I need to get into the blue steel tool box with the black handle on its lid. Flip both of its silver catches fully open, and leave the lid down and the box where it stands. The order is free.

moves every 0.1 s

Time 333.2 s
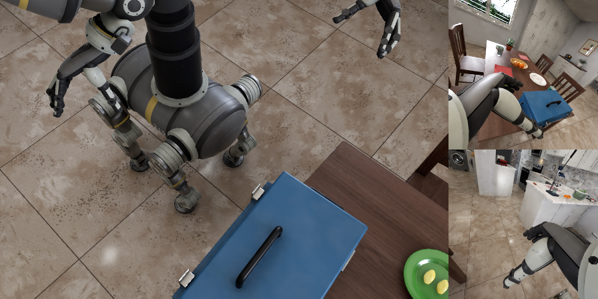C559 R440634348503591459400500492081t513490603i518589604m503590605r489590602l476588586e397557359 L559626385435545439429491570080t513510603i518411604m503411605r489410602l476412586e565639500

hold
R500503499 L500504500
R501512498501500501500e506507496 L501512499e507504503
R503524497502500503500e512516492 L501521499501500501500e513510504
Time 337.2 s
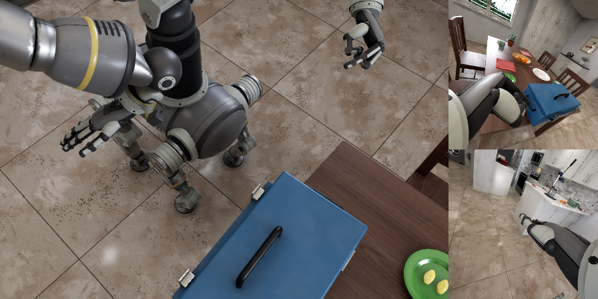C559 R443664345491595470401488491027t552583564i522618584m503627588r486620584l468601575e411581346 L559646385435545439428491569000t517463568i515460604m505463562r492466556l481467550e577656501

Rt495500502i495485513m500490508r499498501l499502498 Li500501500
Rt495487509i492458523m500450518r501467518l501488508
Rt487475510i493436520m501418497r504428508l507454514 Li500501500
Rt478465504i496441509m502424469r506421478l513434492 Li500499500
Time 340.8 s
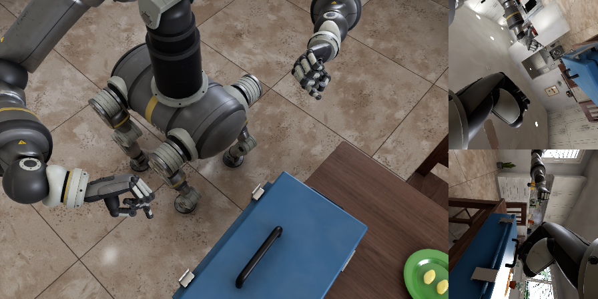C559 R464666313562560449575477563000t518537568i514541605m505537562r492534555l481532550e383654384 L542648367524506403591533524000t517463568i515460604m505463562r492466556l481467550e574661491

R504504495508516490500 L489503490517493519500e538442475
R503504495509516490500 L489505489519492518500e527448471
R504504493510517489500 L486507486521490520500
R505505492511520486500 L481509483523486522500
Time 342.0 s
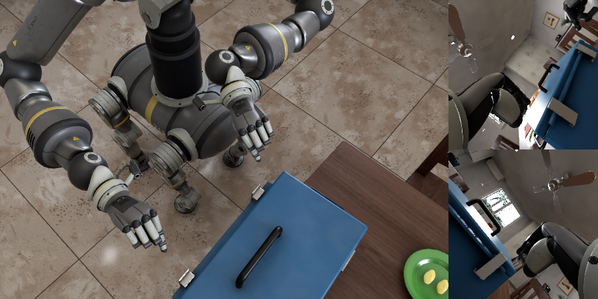C559 R471672300547558434552421468000t518537568i514541605m505537562r492534555l481532550e385662394 L513669344543568440487570570000t517463568i515460604m505463562r492466556l481467550e552662443

R505505489511517484500e489469469 L479519486476483512500e449526493
R502505491509513488500e500489482 L483514491480488509500e461516495
R501503494505508493500 L491508495487493505500
L496503498
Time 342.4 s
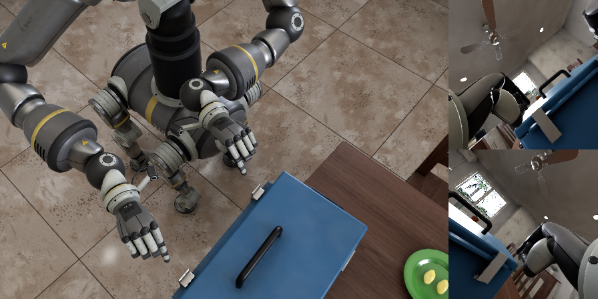C559 R472674297545558433533419452000t518537568i514541605m505537562r492534555l481532550e383654385 L507674340546556431469583547000t517463568i515460604m505463562r492466556l481467550e535669440

hold
R501500500500500500500 L500500500500500500500
hold
L501500498
R505498496502500501500 L504496488504504502500
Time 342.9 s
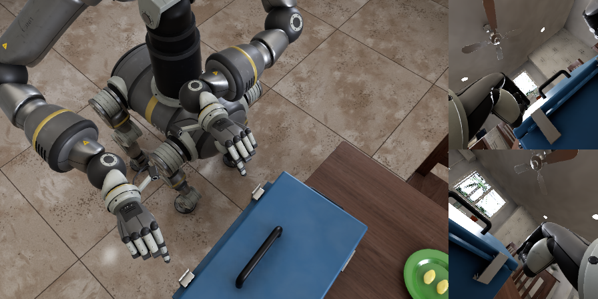C559 R472674297545559433533419451000t518537568i514541605m505537562r492534555l481532550e383654385 L508674340545557432469582548000t517463568i515460604m505463562r492466556l481467550e534670440

R510497492504500503500 L507492476507508504500
R514500489505500504500 L511495465509509505500e511478481
R515504488505500504500 L512501459510509505500e512471475
R514506489505500503500 L514507460510509505500e507473479
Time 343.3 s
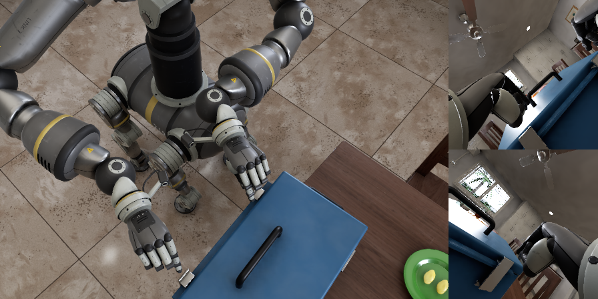C559 R478675292542566437537425446000t518537568i514541605m505537562r492534555l481532550e385646373 L512674324532569435471572563000t517463568i515460604m505463562r492466556l481467550e539661432

R511508491505499503500 L513513465509509505500e504477483
R507509494503499502500 L510515476505506503500e502481486
R504511497 L507518487502502501500e497492492
R501511499 L504518494e494500497
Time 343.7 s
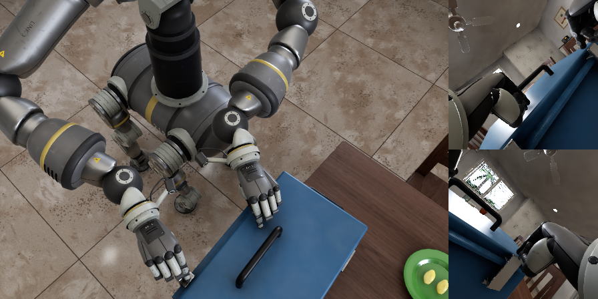C559 R481680290541569440539428443000t518537568i514541605m505537562r492534555l481532550e388645368 L516681315525574438472567569000t517463568i515459604m505463562r492466556l481467550e539653427

R499511501 L503516497
R498511502 L503515498i499497501
R497512501 Li500502500
R496510501501500501500
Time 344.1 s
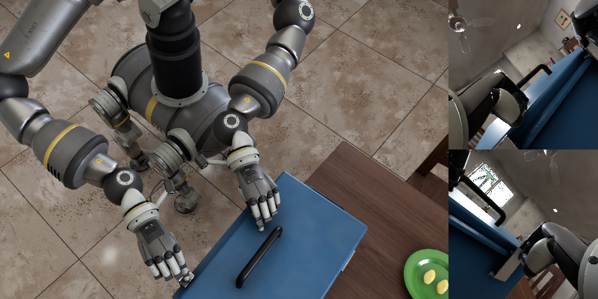C559 R480683291541569440539427444000t518537568i513546606m505537562r492534555l481532550e389650371 L515682315524574437473568568000t517462567i513454606m505463562r492466556l481467550e537654426

R495508502i501496499 Li501509497
R493509503i502491497 Li501508498
R490510505i502488497e494503510 Li501508497
R488511507i501488497e493504513 L504512498t501501500i502509497
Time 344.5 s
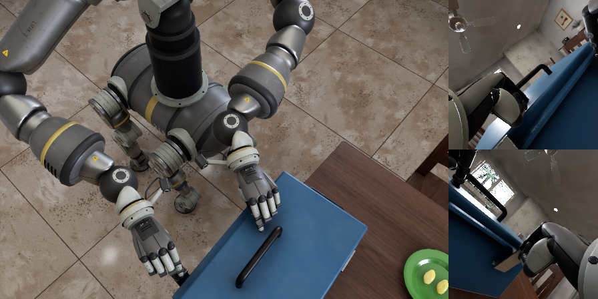C559 R476686294540569440540428443000t518537568i515542605m505537562r492534555l481532550e388650374 L515682314525573437473568568000t517462567i514454606m505463562r492466556l481467550e537654426

R489512507i501491497e494507515 Li502510497
R490515508i500496498e496511518 Lt500501500
R491516507i500498499e498514519 Li502512496
R492517504i500498499e502516518 Li501509497
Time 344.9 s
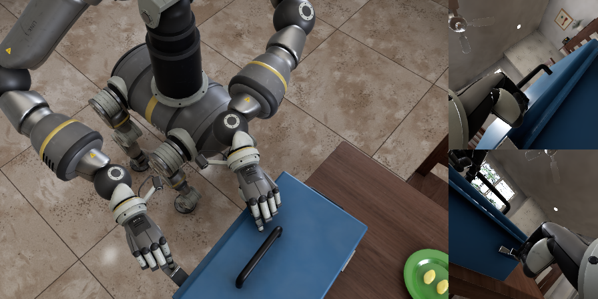C559 R472692297540569441540428443000t518536568i515536603m505537562r492534555l481532550e386655381 L515682314525573437473568568000t518463567i514456606m505463562r492466556l481467550e537654426

R495518502i500499500e505517516 Li501510496
R498514500i500501501e506514511 Li501511496
R500510499e505510507 Li502511496
R501506498i500502501e503505503 Li502510497
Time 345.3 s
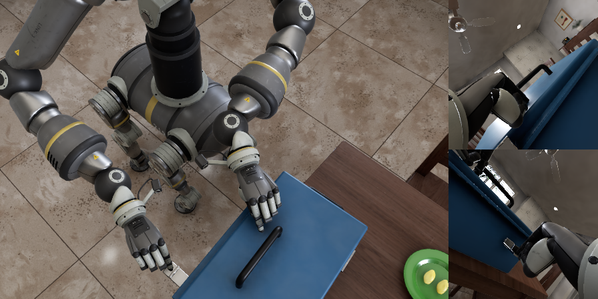C559 R471696298541569440539428443000t518536568i515538604m505537562r492534555l481532550e388661387 L515681314525573437473568568000t518463567i514456606m505463562r492466556l481467550e537654426

Re501502501 Li502512496
Ri499502501 Lt500499500i502513495
Ri499502501 Li502513495
R500503498 L503512499i503514494
R498494499 L502505500
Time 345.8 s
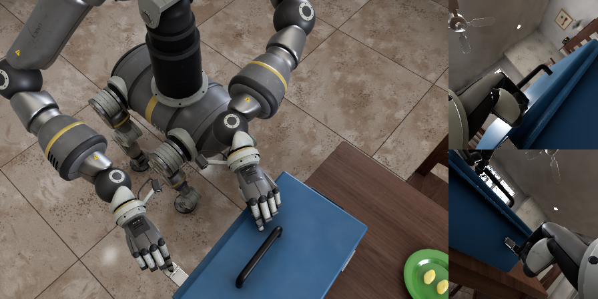C559 R471697298541569440539428443000t518537568i514541605m505537562r492534555l481532550e388661387 L515681314525573437473568568000t518462567i514457606m505463562r492466556l481467550e537654426

R497481501 L500495502
R498465501e480461481 L498487506501498500500i503514495
R501455502501499501500i500499500e481449473 L496480512499496500500i502512495
R514458499502498501500e492449465 L497482521498494499500i500500501
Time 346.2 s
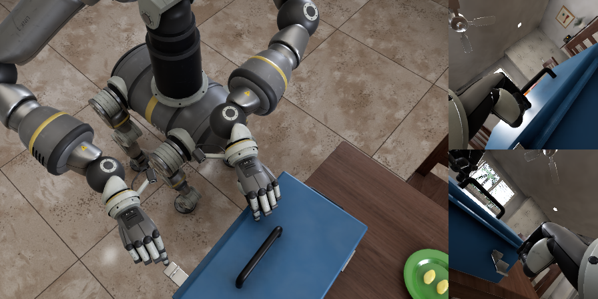C559 R470683299541570441540429443000t518537568i514541605m505537562r492534555l481532550e380646379 L515676317527574438471567568000t517463567i516468601m505463562r492466556l481467550e540653427

R528467495502498501500e507458459 L499490530498493499500i499495502
R537480494502499502500e518474461 L500498530499493499500i499494502
R538491494502499502500e524494470 L501502525498493499500i499496502
R537499494e525514481 L501506521498493499500i499497501
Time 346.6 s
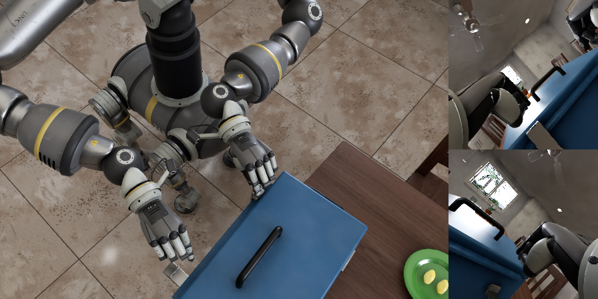C559 R485673297540573444543431442000t518537568i514540604m505537562r492534555l481532550e387634363 L515673329534572439465570562000t518462567i515462604m505463562r492466556l481467550e543658432

R537508495502499501500e528527488 L502510515498493499500
R534516495502499501500e527530493 L503513508499493499500i500498501
R523519496e521527499 L501513502499496499500i500499500
R512520498500499500500e514522504 L500513500t500501500i500499500
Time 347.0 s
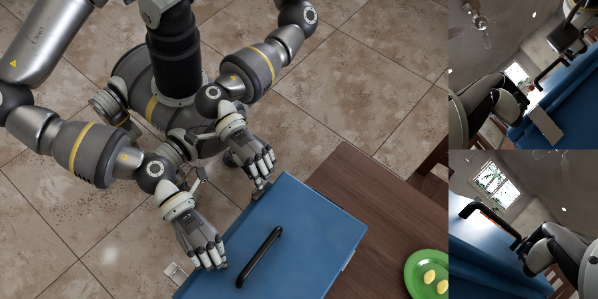C559 R498679294540574446544433441000t518537568i514540604m505537562r492534555l481532550e398646360 L516678333541570441461572557000t518462567i515460605m505463562r492466556l481467550e541661434

R506518498e509517506 L499513500
R503514499e506513505 L499513501i500501500
R501514499 L497512501
L497511501
